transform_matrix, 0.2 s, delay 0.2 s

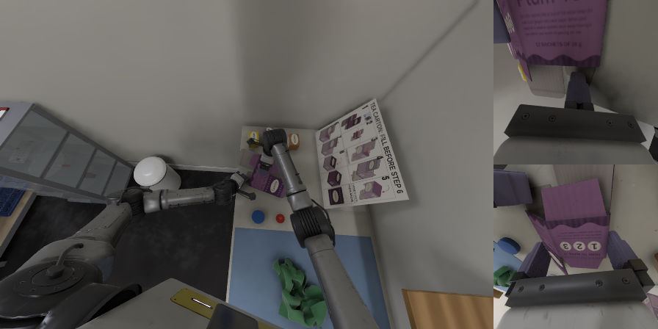R 543 38 72, -18 1 -98, 98 -3 -18, 94. L 462 122 15, 73 -25 -64, -59 23 -77, 0. Head 20 66. Camera 216 20 779, 38 14 -92, 34 -94 0
right matrix: 0.030 0.983 -0.184 0.543 1.000 -0.029 0.011 0.038 0.006 -0.184 -0.983 0.072; gripper: 0.094
left matrix: -0.340 -0.593 0.730 0.462 -0.940 0.230 -0.251 0.122 -0.020 -0.772 -0.635 0.015; gripper: 0.000
head: 0.343 1.157

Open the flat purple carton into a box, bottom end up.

right matrix: 0.030 0.981 -0.194 0.521 0.999 -0.024 0.035 0.039 0.030 -0.195 -0.980 0.091
left matrix: -0.336 -0.598 0.728 0.462 -0.942 0.234 -0.242 0.122 -0.025 -0.767 -0.641 0.010
